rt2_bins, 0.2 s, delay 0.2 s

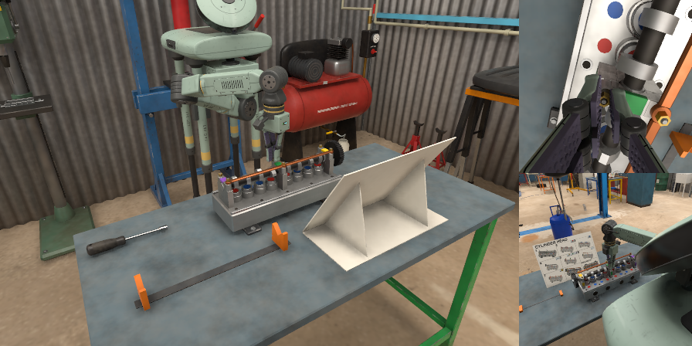R 689 -120 173, 0 0 -100, 96 28 0, 7. Base. Camera 1553 -668 652, -77 44 -47, 51 86 -3

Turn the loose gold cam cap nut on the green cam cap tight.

0 129 128 128 128 128 79 241 128 128 128
